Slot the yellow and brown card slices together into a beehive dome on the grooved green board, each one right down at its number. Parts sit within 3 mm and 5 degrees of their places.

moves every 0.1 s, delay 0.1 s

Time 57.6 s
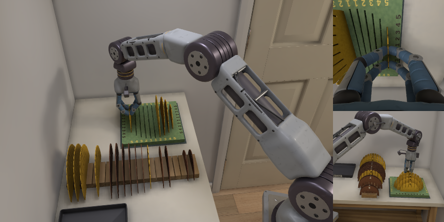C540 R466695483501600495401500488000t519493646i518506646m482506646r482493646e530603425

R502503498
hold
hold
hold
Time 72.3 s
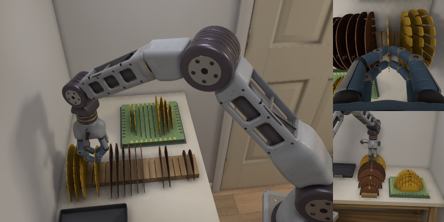C540 R445687418500600500401500488000t519493646i518507647m482508646r482493646e525584389

Rm500485493
hold
R500498500i500484492
R500487500
R500478500
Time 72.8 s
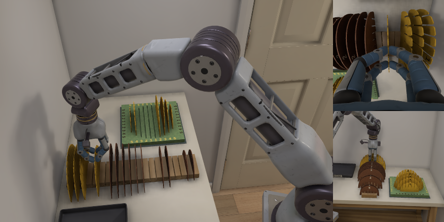C540 R445686418500600500401500488000t519494646i518507646m482507645r482494646e525584389

R500482500
hold
hold
hold
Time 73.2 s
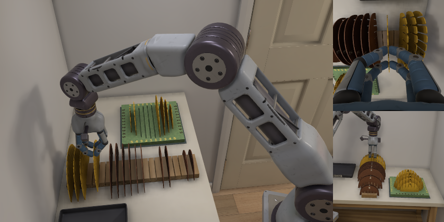C540 R445680418500600500401500488000t519494646i518506646m482507646r482494646e527582388

hold
R499489507
R498478515
R497469525
R497465532
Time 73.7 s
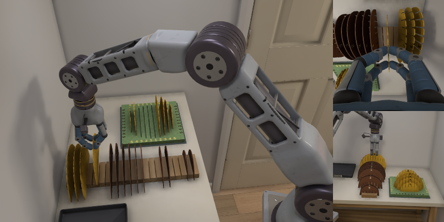C540 R445674422500600500401500488000t519494646i518506646m482507646r482494646e528581389

R502463537499500500500
R508465538
R518469538499501500500
R527475536
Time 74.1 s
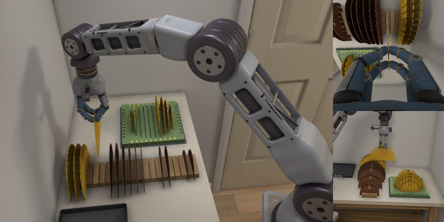C540 R446659438500600498401500488000t519494646i518506646m482507646r482494646e529582396

R535481534499500500500
R539488532499500499500
R540495533499500499500
R538503534499500499500
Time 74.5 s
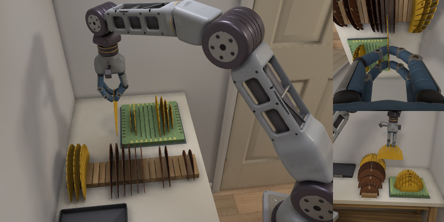C540 R462652453500600497401500489000t519494646i518506646m482507646r482494646e538578401

R532513536499500500500
R525524537499500500500
R516534536
R508539534499501499500
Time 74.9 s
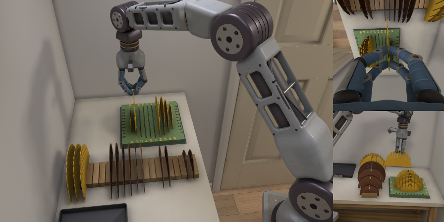C540 R474659468500600495401500489000t519494646i518506646m482507646r482494646e543578408

R502541531
R500539528499500500500
R498532521
R498524516
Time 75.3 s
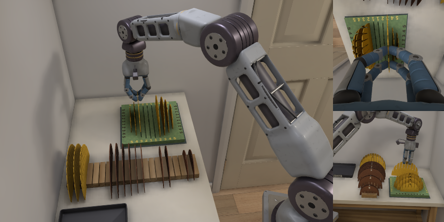C540 R475676481501600493401500489000t519494646i518506646m482507646r482494646e539588419

R499512509
R500504503
hold
hold
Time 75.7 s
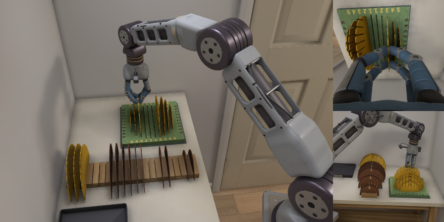C540 R475680484501600493401500489000t519494646i518506646m482507646r482494646e538593423

R500502500
R500505501
R500508501
R500509501
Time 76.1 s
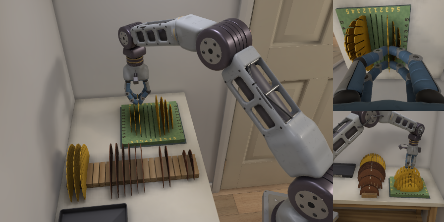C540 R475682485501600493401500489000t519494646i518506646m482507646r482494646e538593423

R499509502
R500507504501500500500
R500506501503500500500
R501506497504500501500
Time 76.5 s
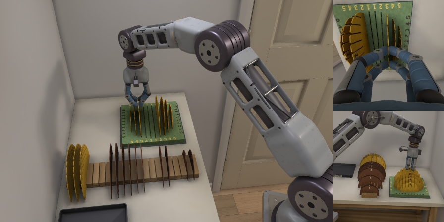C540 R475685486501600494401500489000t519494646i518506646m482507646r482494646e537595424

R501506495504500501500
R502505495504500500500
R501503496
hold
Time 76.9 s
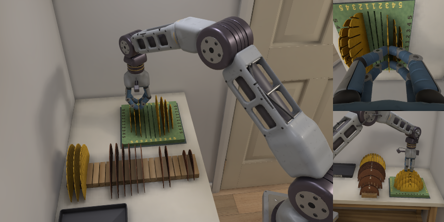C540 R475687483500600500401500489000t519494646i518506646m482507646r482494646e538592421

hold
Rt500505498i500492497m500492497r500508497
Rt501500500i500499500m500499500r500501500
Rt500499500i500501500m500501500r500499500
hold
R500501500t500499499i500501499m500501499r500499499
Rm500501500
Rt500498500i500502500m500502500r500498500
Ri500502500r500498500
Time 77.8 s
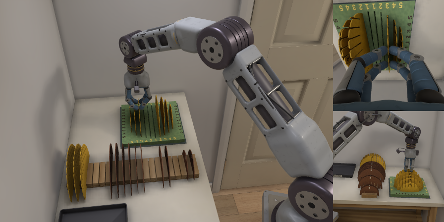C540 R475687483500600500401500489002t519491645i518509646m482509646r482492646e538591421

Ri500501500r500499500
Ri500502500r500498500
R500493500t500499500
R499481499t500499501m500501501
R496472493500500501500t500499501
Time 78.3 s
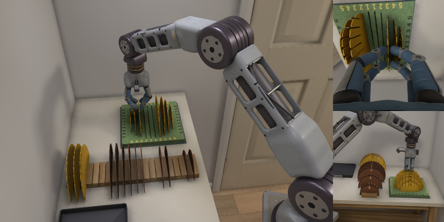C540 R475685483500600500401500489005t519490646i518511646m482511646r482489646e538591421

R490471483r500499500
R483477472500500503500
R477488462499500505500
R475496457499500506500
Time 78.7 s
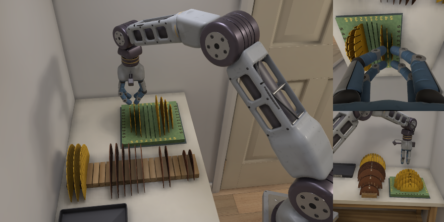C540 R470674474497600500401497489006t519489647i518511646m482512647r482489646e539585415

R473500455499499507500
R473500455499499507500
R473501456499500507500
R473501456499500507500
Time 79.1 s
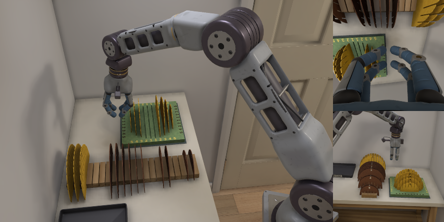C540 R458674455487599499401487489006t519489647i518511646m482512647r482488646e538580405

R474501456499500507500
R474501455499500507500
R474500456499500507500
R474501457499500506500
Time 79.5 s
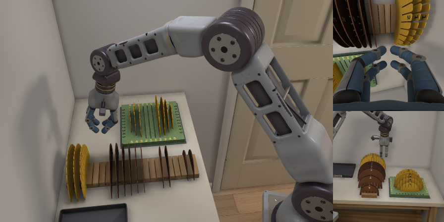C540 R446674436477597498403477489006t519489647i518511646m482512647r482488646e537576396

R475502458499499505500
R478504464499499504500
R484508475
R491509486
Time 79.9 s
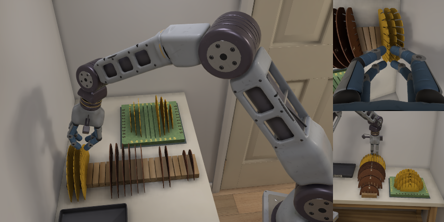C540 R436676419471596497405471489006t519489647i518511646m482512647r482488646e534576389

R497505494
hold
hold
hold
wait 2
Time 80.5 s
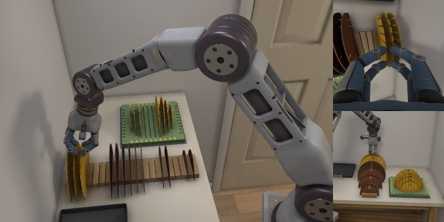C540 R435678417471596496405471489006t519489647i518511646m482512647r482488646e532577388

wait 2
R500508501
R500516500
R500518500
R500512500
